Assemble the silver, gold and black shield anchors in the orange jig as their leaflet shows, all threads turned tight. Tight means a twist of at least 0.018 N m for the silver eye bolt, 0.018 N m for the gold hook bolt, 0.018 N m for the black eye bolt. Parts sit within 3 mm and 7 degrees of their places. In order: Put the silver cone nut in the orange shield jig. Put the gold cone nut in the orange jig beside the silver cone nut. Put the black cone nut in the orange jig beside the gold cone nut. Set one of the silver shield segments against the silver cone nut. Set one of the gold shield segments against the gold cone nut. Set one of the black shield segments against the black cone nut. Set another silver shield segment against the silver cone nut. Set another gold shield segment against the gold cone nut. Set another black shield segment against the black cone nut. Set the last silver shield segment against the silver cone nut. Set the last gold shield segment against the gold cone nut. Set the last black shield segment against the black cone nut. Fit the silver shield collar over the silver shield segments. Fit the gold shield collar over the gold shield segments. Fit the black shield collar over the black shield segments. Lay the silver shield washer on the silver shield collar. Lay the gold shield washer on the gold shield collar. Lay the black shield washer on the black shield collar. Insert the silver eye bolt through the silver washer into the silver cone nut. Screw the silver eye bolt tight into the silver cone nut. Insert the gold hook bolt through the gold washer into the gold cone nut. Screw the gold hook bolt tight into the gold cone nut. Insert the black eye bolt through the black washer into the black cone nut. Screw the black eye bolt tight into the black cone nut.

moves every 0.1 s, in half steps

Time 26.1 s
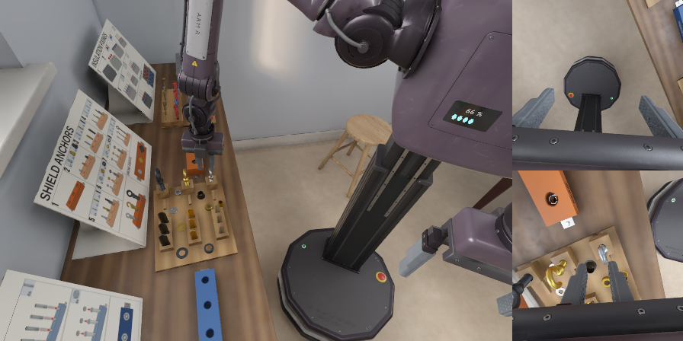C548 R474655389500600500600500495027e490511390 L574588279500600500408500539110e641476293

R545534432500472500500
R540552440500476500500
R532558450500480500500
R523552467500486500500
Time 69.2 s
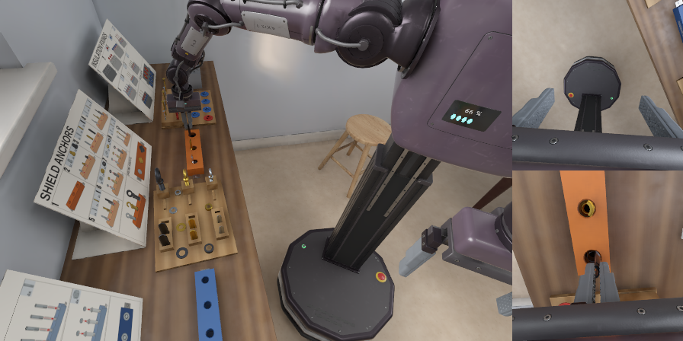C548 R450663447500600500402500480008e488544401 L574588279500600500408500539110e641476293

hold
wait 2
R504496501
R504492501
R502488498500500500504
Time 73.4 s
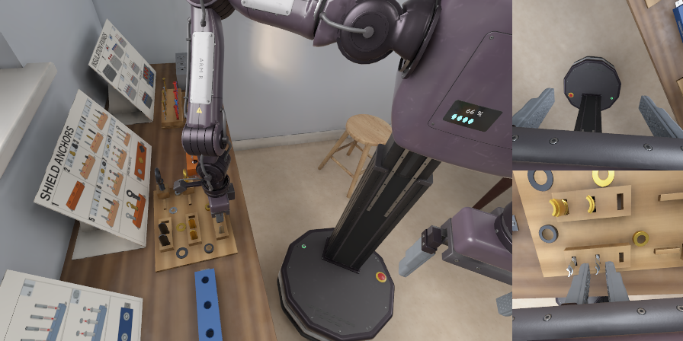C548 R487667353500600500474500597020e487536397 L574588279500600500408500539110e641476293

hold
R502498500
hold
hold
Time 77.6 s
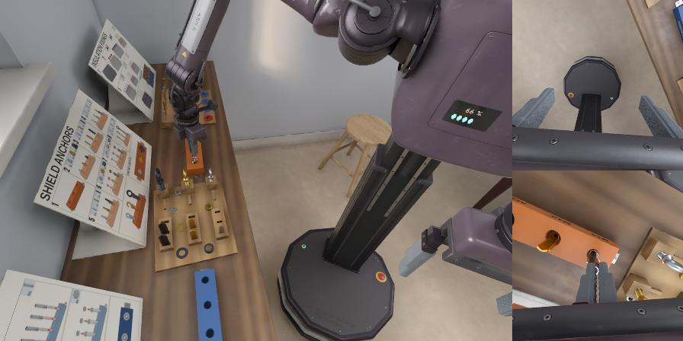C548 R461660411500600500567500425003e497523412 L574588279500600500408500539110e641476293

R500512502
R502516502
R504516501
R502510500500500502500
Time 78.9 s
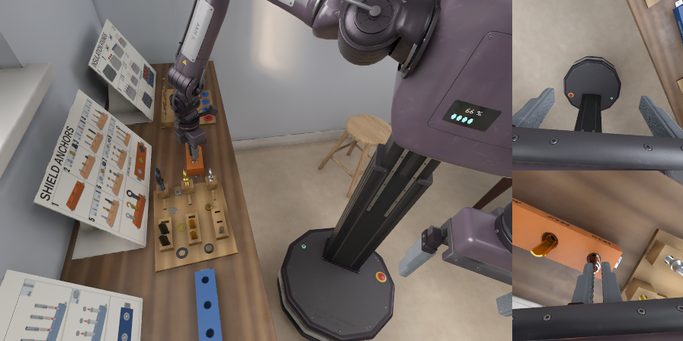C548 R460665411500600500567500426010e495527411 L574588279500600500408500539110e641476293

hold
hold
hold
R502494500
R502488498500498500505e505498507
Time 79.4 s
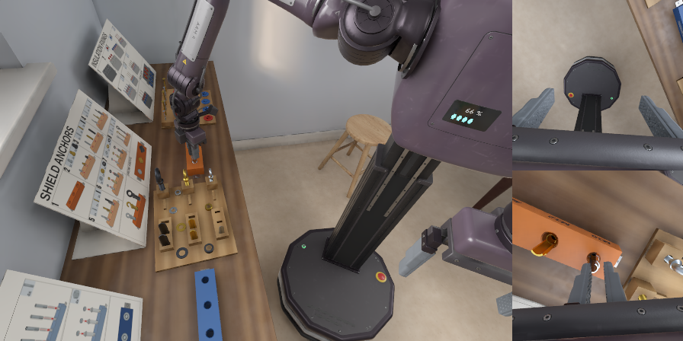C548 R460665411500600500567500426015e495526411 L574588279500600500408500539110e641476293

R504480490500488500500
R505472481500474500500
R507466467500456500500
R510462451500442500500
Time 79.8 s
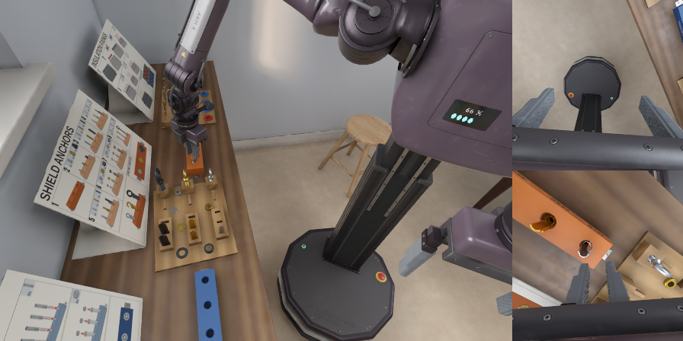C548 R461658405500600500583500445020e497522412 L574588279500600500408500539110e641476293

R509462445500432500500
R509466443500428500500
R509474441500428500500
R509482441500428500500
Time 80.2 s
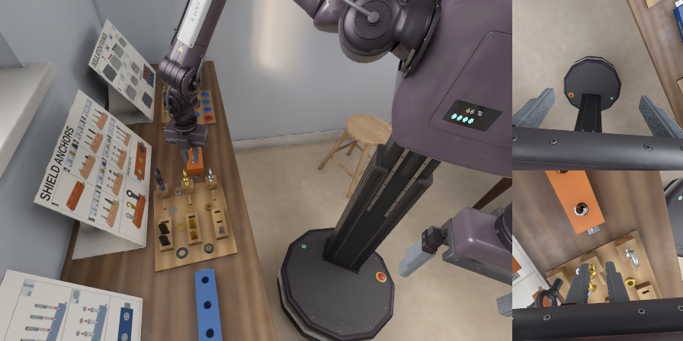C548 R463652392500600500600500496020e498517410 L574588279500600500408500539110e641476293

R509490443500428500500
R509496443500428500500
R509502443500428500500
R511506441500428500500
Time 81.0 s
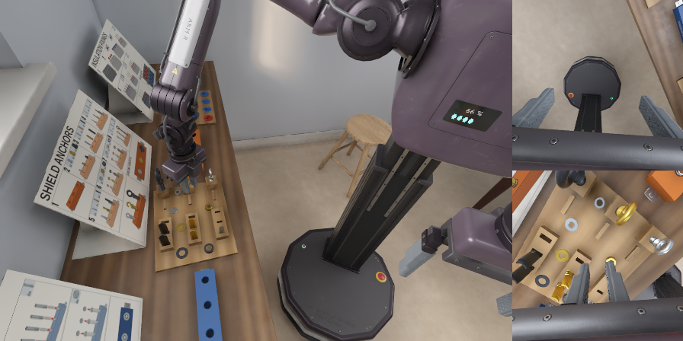C548 R466654366500600500548500587020e492522403 L574588279500600500408500539110e641476293

R511512441500428500500
R509512441500428500500
R509512445500430500500
R508512449500436500500
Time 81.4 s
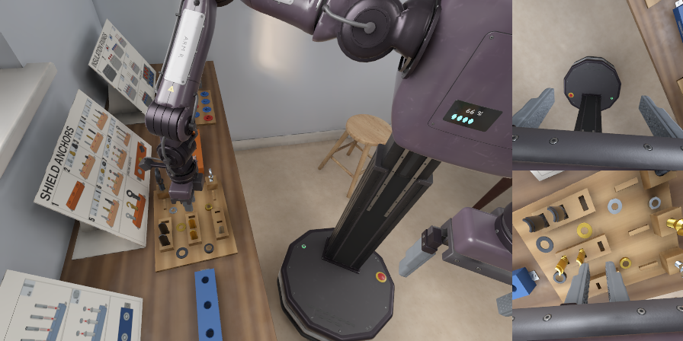C548 R467657354500600500497500600020e488530399 L574588279500600500408500539110e641475293

R509516459500450500500
R506518473500466500500
R504514486498482502500
R503506496
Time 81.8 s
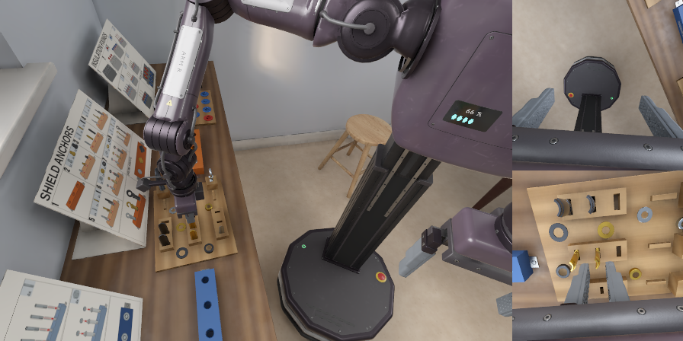C548 R468661348500600500475500597020e486537397 L574588279500600500408500539110e641475293

R504500503500498500500
hold
R502498500
hold
R502500500
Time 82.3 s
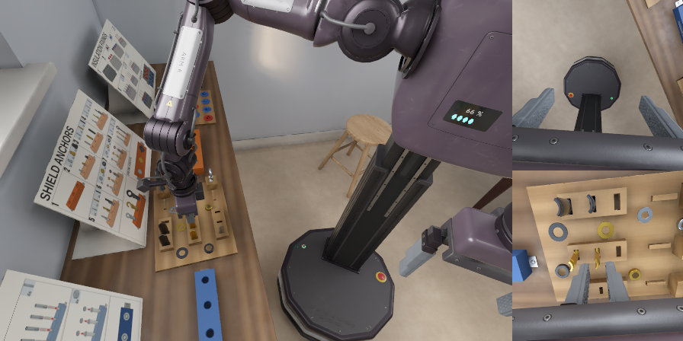C548 R468661348500600500474500597020e486537397 L574588279500600500408500539110e641475293

R502504500
R502508500
R502514500
R502518498
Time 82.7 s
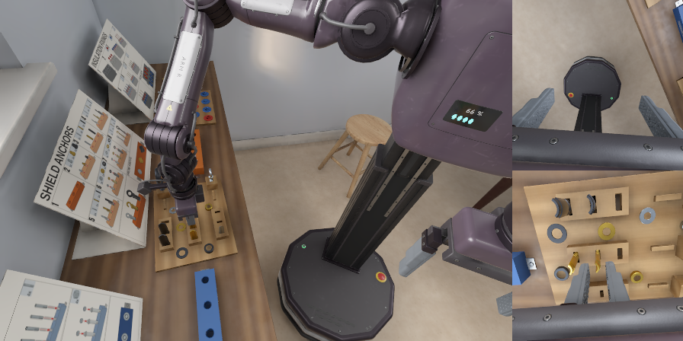C548 R468664348500600500474500597020e486539397 L574588279500600500408500539110e641475293

R502514500
R502506500500500500480
hold
hold
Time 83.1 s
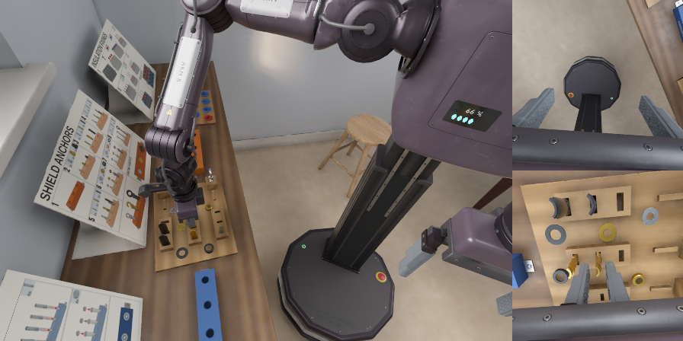C548 R468666348500600500474500597020e486541396 L574588279500600500408500539110e641475293

hold
hold
hold
hold
R502494500
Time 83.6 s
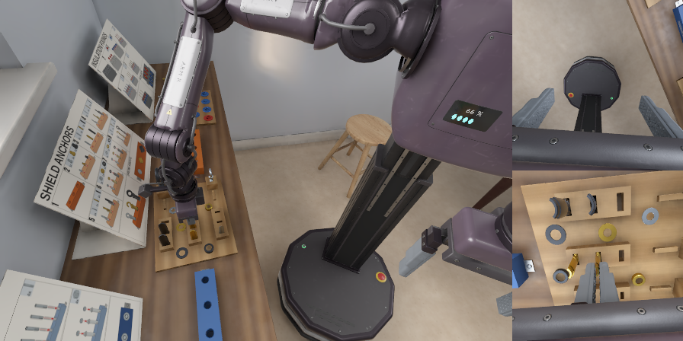C548 R468665348500600500474500597005e486541396 L574588279500600500408500539110e641475293

R502488500
R502474502
R504462503
R503446505500504500500
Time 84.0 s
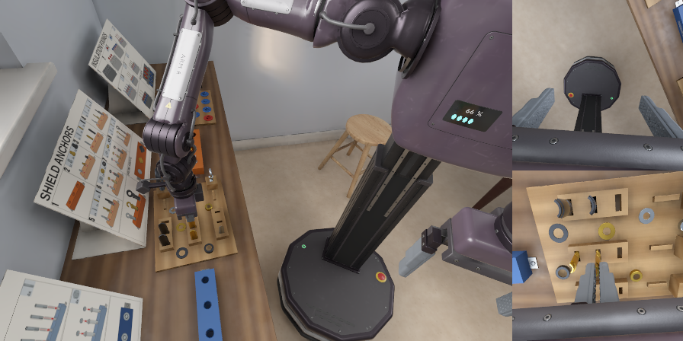C548 R468662348500600500474500597005e486537397 L574588279500600500408500539110e641475293

R502436512500510500500e513456520
R499438530500528500500e518450525
R498446548500546500500
R494456564500560500500
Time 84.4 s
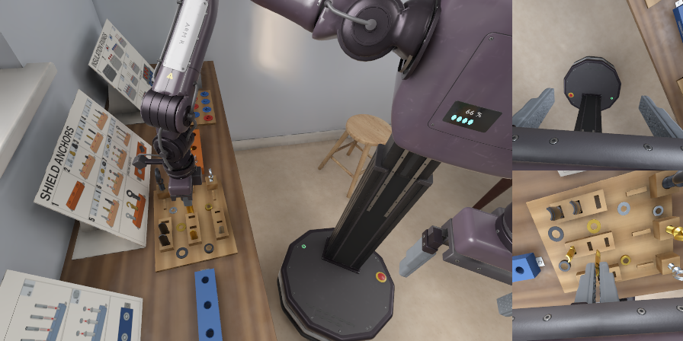C548 R467648354500600500495500600005e490525402 L574588279500600500408500539110e641476293

R492466574500570500500
R494470578500574500500
R493470580500576500500
R493472580500576500500
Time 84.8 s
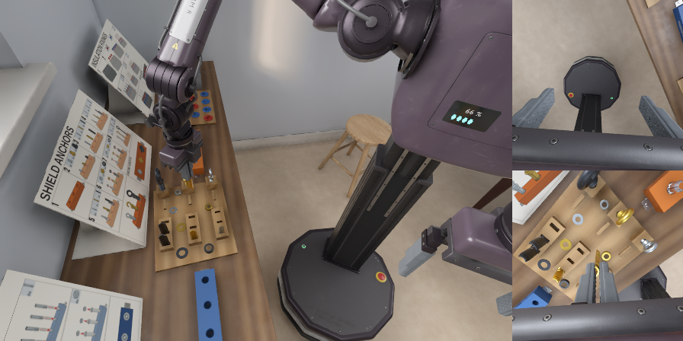C548 R465642368500600500542500591005e498514408 L574588279500600500408500539110e641476293

R493476582500576500500
R493486582500576500500
R493496580500576500500e522498528
R493508580500576500500
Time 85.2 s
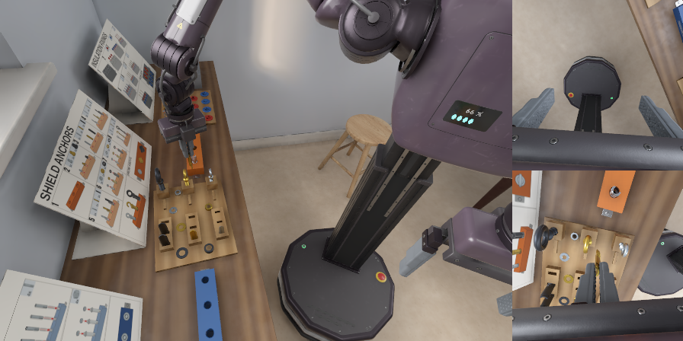C548 R463638388500600500589500546005e504510414 L574588279500600500408500539110e641476293

R491516580500576500500
R491522580500576500500
R494524578500576500500
R493526580500576500500
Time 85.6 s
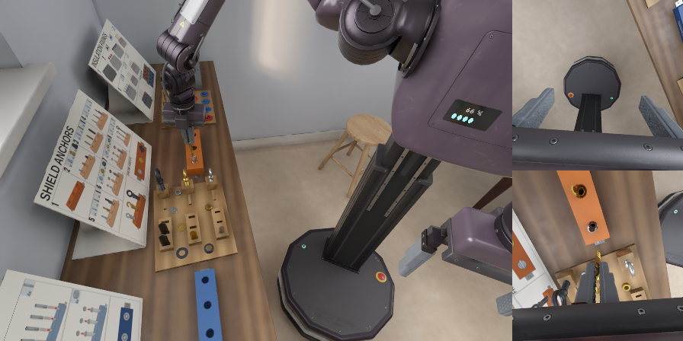C548 R461643406500600500599500490005e506513418 L574588279500600500408500539110e641476293

R493526580500574502500
R494534578502574502500
R495540572500568500500
R495544556500554500500e491548509
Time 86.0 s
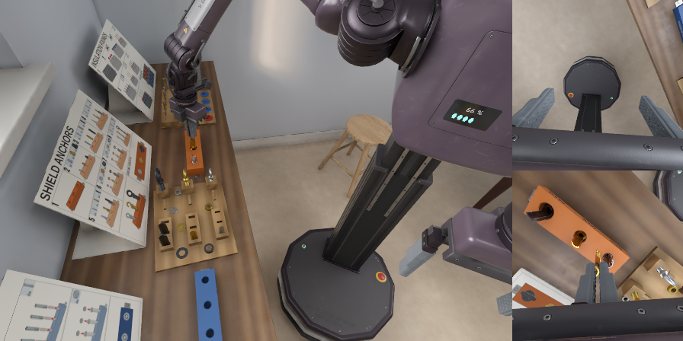C548 R459650420500600500583500444005e506520421 L574588279500600500408500539110e641476293

R498540538500536500500e491542505
R499526518500518500500
R503512509502508500500
hold
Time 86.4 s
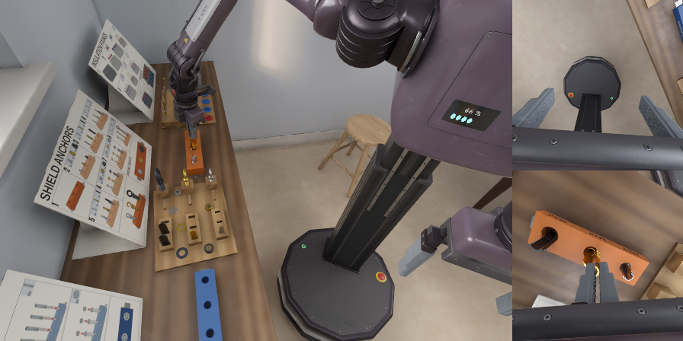C548 R458658427500600500567500426005e504526422 L574588279500600500408500539110e641476293

hold
hold
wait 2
R502498500
hold
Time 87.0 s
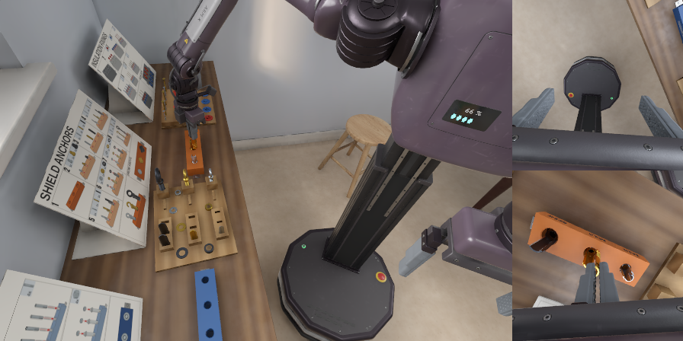C548 R458658427500600500567500426005e504527422 L574588279500600500408500539110e641476293

R502498502
R499498504
R497500504
R497502504
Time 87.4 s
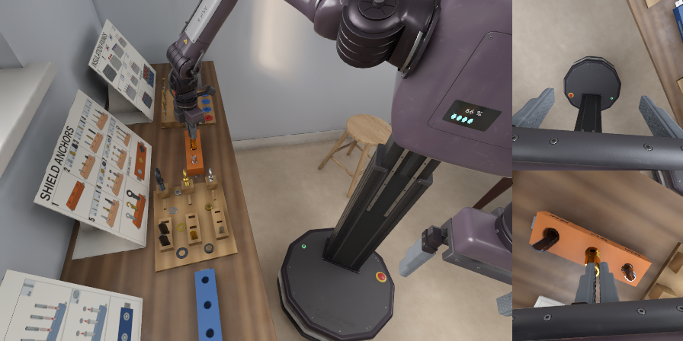C548 R457658428500600500567500426005e504527421 L574588279500600500408500539110e641476293

R497504504500498502500
R500508502
R502510500
R502512500
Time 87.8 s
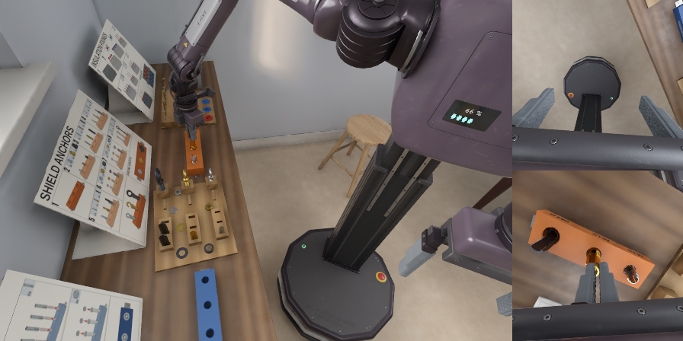C548 R457660428500600500567500426005e503528421 L574588279500600500408500539110e641476293

R502512502
R502510500
R502506500
R502502500
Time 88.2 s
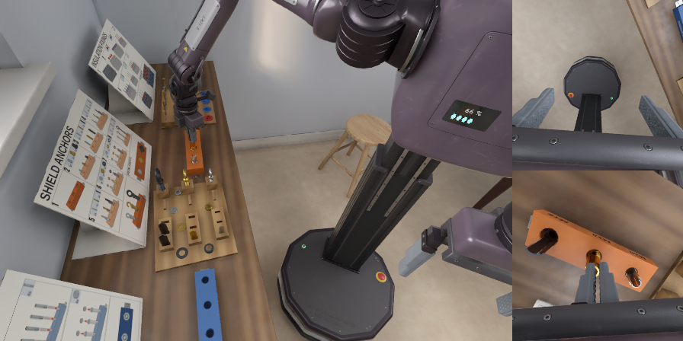C548 R456663428500600500567500426005e502530420 L574588279500600500408500539110e641476293

hold
hold
R504498501498500500510
hold
R502498500500500500500
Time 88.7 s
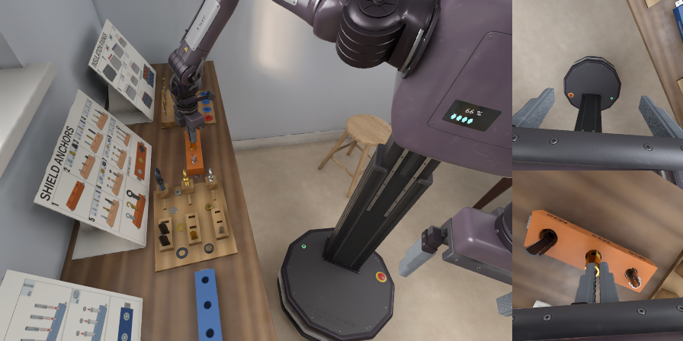C548 R457663428500600499567500426005e502531420 L574588279500600500408500539110e641476293

hold
hold
hold
R504496503
R504494501
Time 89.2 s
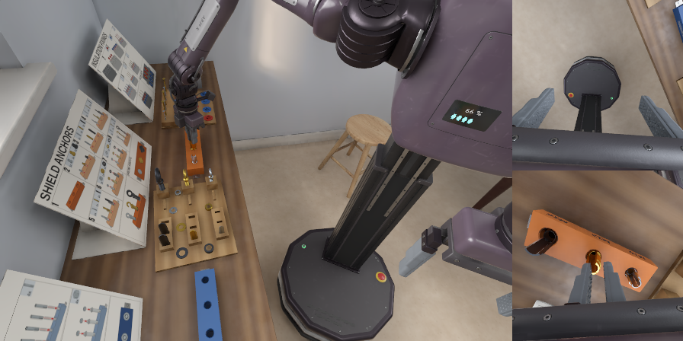C548 R457663428500600500567500426015e502530420 L574588279500600500408500539110e641476293

R503490496500502500505
R501482484500504500500
R499474465500506500500
R497472441500510500500
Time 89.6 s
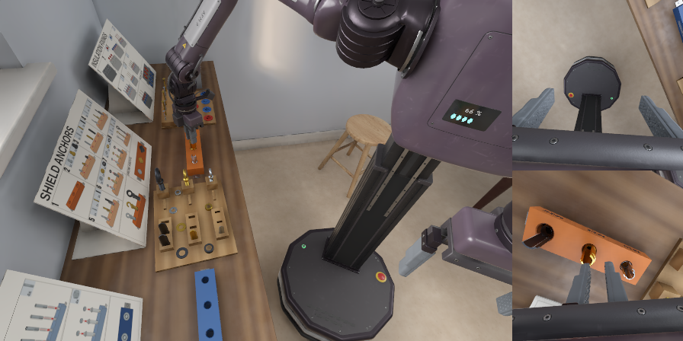C548 R456659424500600500565500424020e503528421 L574588279500600500408500539110e641476293

R495472418500512500500
R493474406500514500500
R493474402500516500500
R494476400500516500500
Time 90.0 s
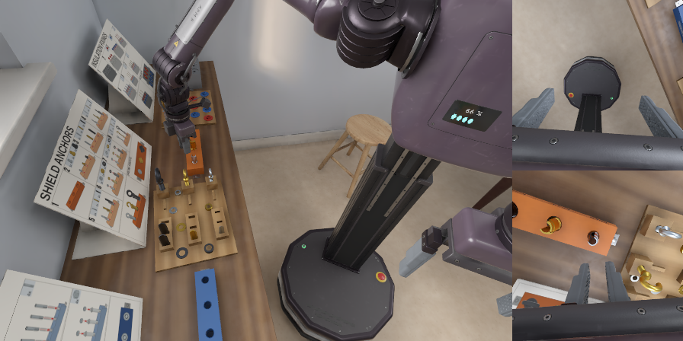C548 R455654405500600500557500418020e503527420 L574588279500600500408500539110e641476293

R494480400500516500500
R492488399498516500500
R492496399498516500500
R492502399500516500500
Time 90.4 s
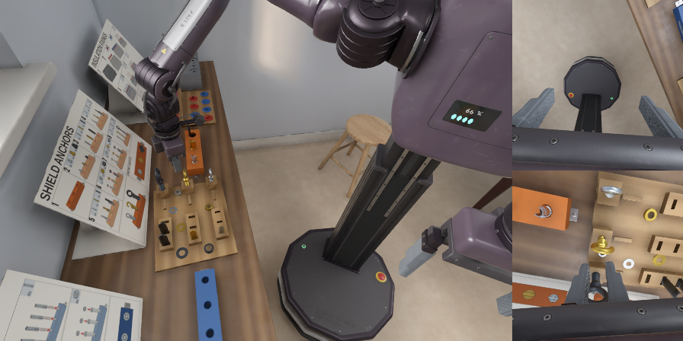C548 R452651383500600500546500411020e498530415 L574588279500600500408500539110e641476293

R494508400500516500500
R494510398500516500500
R492510397500516500500
R493512402500516500500
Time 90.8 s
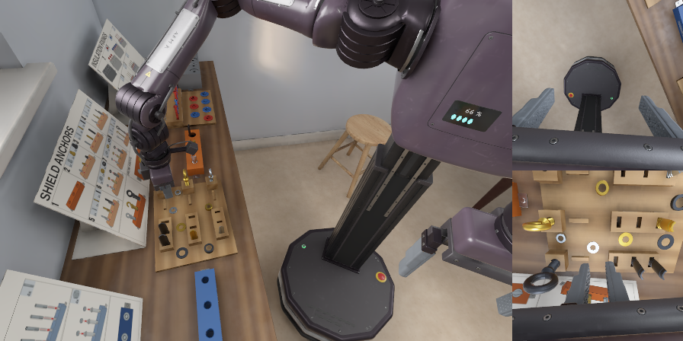C548 R451653363500600500537500407020e490538404 L574588279500600500408500539110e641476293

R494516410500514500500
R497518431500512502500
R497518453500508502500
R500514478
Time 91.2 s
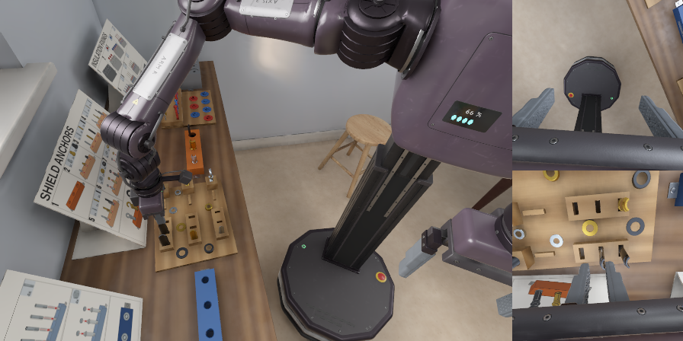C548 R449658344500600500526500404020e485544393 L574588279500600500408500539110e641476293

R503506492
R504500501
hold
hold
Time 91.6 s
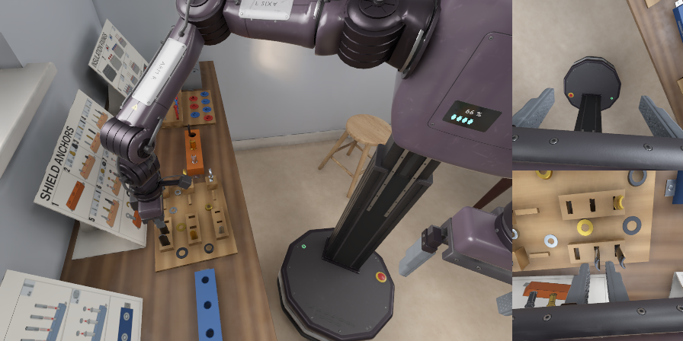C548 R449659343500600500526500403020e485545392 L574588279500600500408500539110e641476293

hold
R502504500
R500510502
R502514502500502500500
R502516502
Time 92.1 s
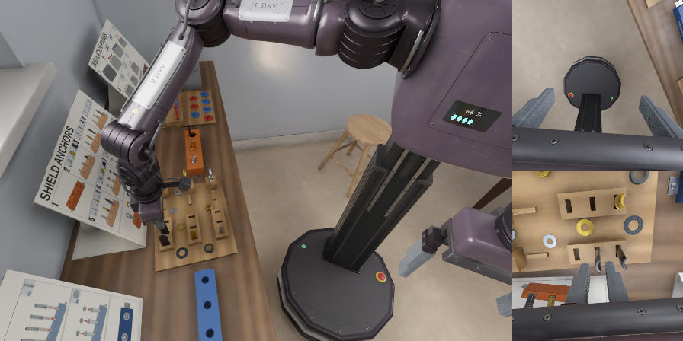C548 R449661343500600500526500403020e484546391 L574588279500600500408500539110e641476293

R502512500
R502506500498500500480
hold
R504498503
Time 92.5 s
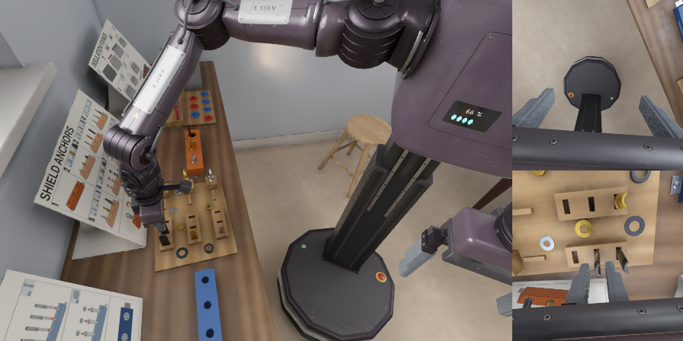C548 R449663343500600500525499403020e484547390 L574588279500600500408500539110e641476293

hold
hold
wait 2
R502494500
R502488500
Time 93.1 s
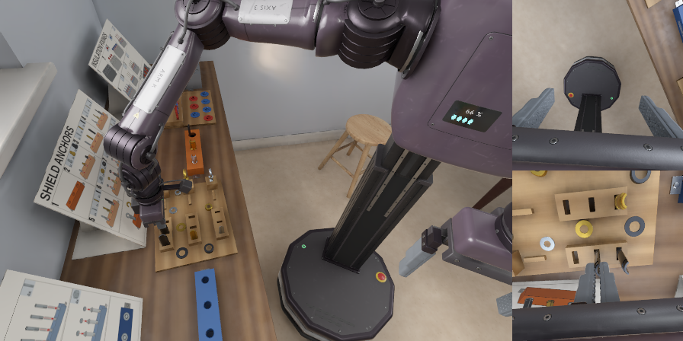C548 R449663343500600499525499403006e484547390 L574588279500600500408500539110e641476293

R502474502
R504462503
R504446503500498500500
R503434507500492500500
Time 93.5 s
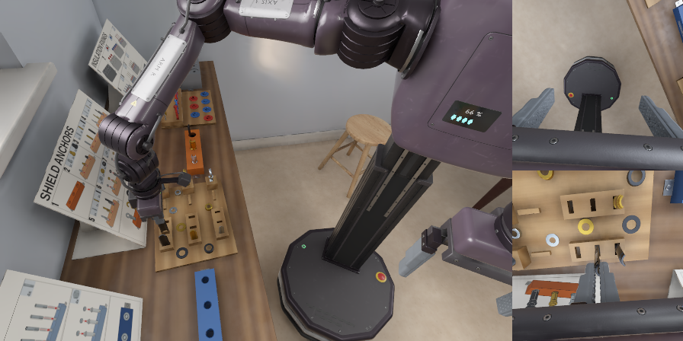C548 R449655343500600499526499403006e485544394 L574588279500600500408500539110e641476293

R504436523502478500500
R506448539500462500500
R505464558500444500500e519482546
R505476570500432500500e523488546
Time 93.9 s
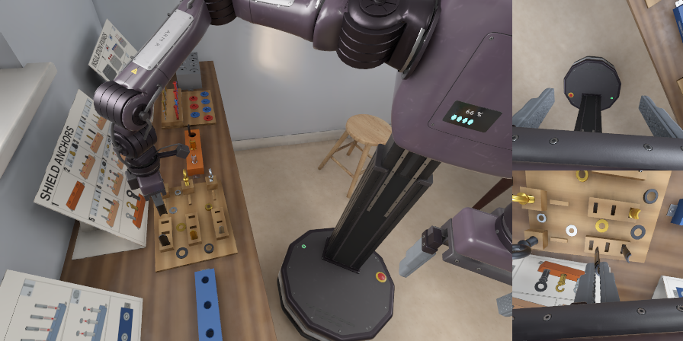C548 R449644351500600500552500414006e489539403 L574588279500600500408500539110e641476293

R507478572500426500500e526482543
R508480574500426500500e526474539
R508482576502424500500e528476539
R506480576500424500500e529474535
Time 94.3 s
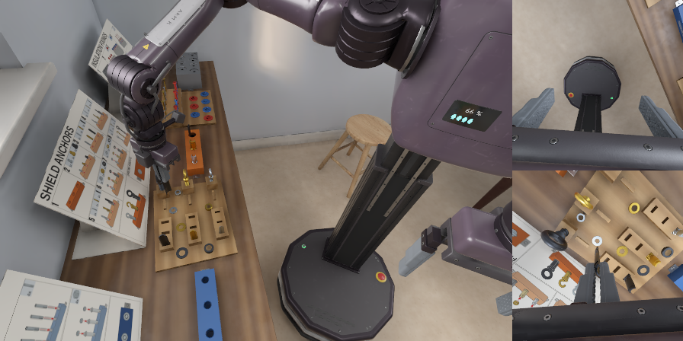C548 R450640368500600500590500456006e496534414 L574588279500600500408500539110e641476293

R506480574500424500500e528470529
R506480576500424502500e530466527
R506482576500424502500e529466523
R506488576500424500500e524470516
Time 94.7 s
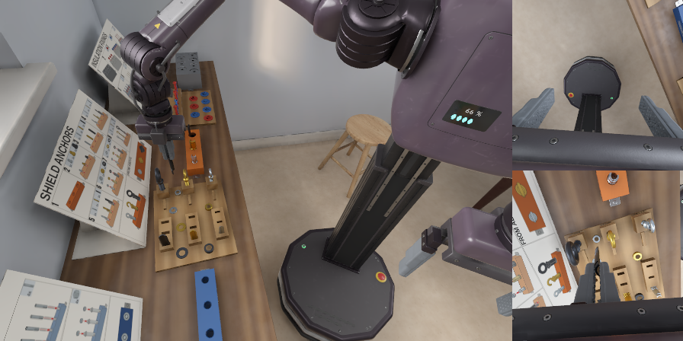C548 R451637384500600499599500512006e503526420 L574588279500600500408500539110e641476293

R506494576502424500500e517474509
R506500574502424502500
R506504576500424502500
R506508576500424500500
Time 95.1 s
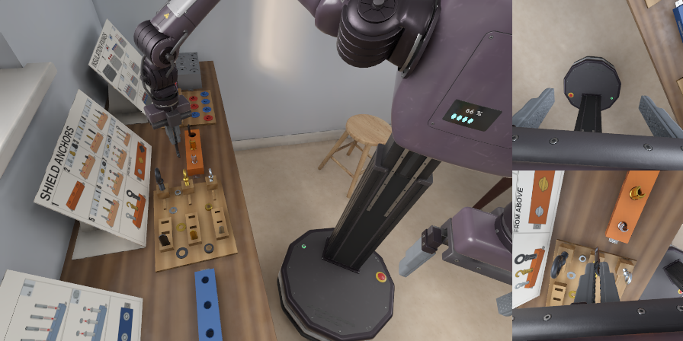C548 R452637400500600500577500564006e507520422 L574588279500600500408500539110e641476293

R506508576500424500500
R506506576500424500500
R506506576500424502500
R508508574500422502500e495492491
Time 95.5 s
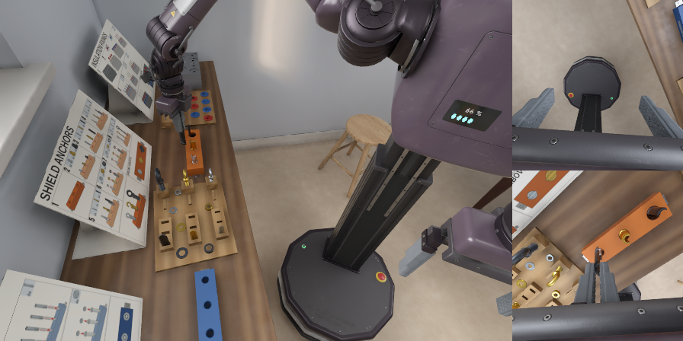C548 R452639417500600499529500596006e507515420 L574588279500600500408500539110e641476293

R508508576500422502500e491498491
R506508576500424500500e486502488
R506510574502426500500e482508487
R505514572502428502500
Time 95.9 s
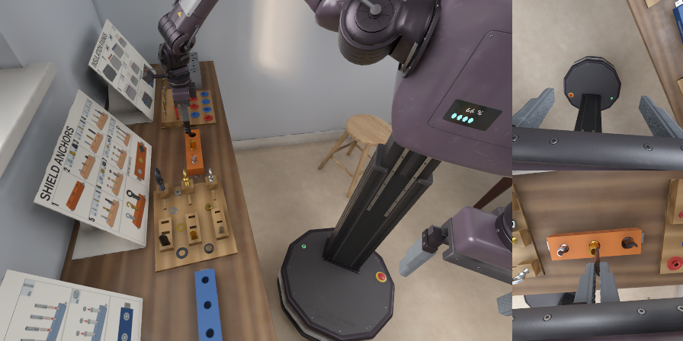C548 R453641433500600500472500596006e505515418 L574588279500600500408500539110e641476293

R506530562500436502500
R506546552500446500500
R505554535500464500500
R503552521500480502500
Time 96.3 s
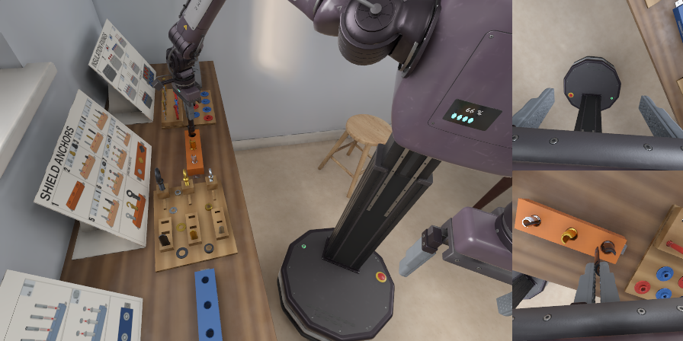C548 R454649444501600499438501579006e500523416 L574588279500600500408500539110e641476293

R503534509502490502500
R504512503
R504500503
hold
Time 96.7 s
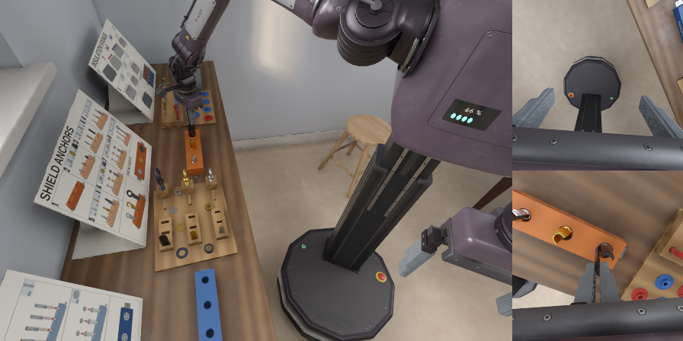C548 R454656446500600500433500574006e498527415 L574588279500600500408500539110e641476293

R502498500
hold
hold
hold
hold
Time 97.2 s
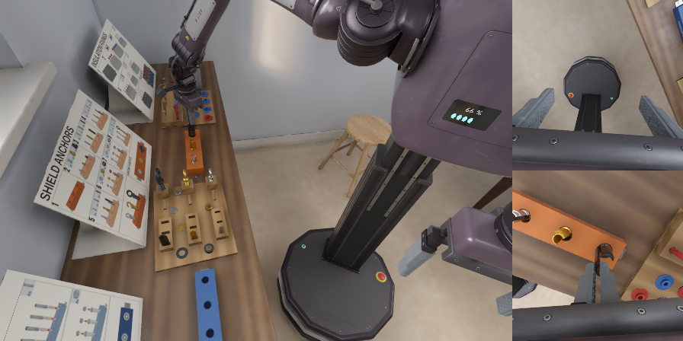C548 R454656445500600500433500574006e498527415 L574588279500600500408500539110e641476293

R504498503
R501500504498498500500
R499502506
R499508504
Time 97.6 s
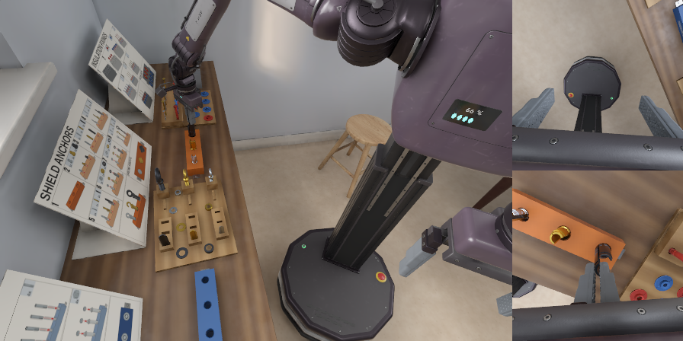C548 R453657446500600499433501574006e498529415 L574588279500600500408500539110e641476293

R502512502
R502514498
R502514500
R502510500
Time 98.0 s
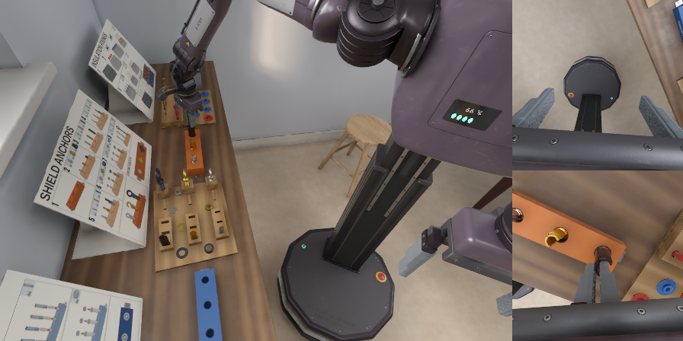C548 R453660447500600499433501574006e497532414 L574588279500600500408500539110e641476293

R502504500
R504500501
hold
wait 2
R502496500500500500510
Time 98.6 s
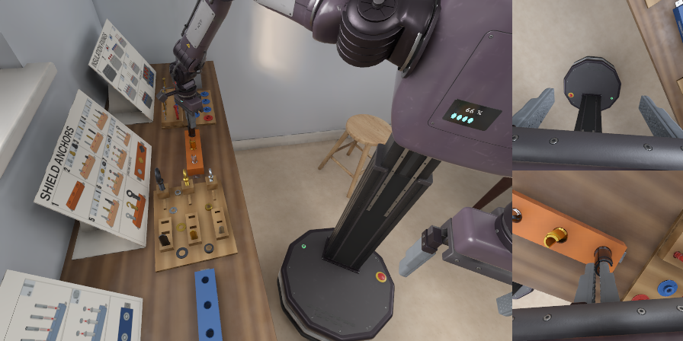C548 R453661447500600499433501574006e496533414 L574588279500600500408500539110e641476293

hold
hold
hold
hold
hold
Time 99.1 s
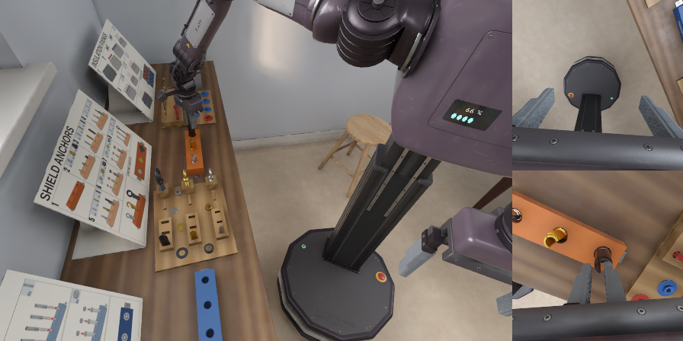C548 R453661447500600499433501574016e496533414 L574588279500600500408500539110e641476293

hold
R502494498
R506488491500502500504
R514482478500504500500
R519482454500506500500e511468506
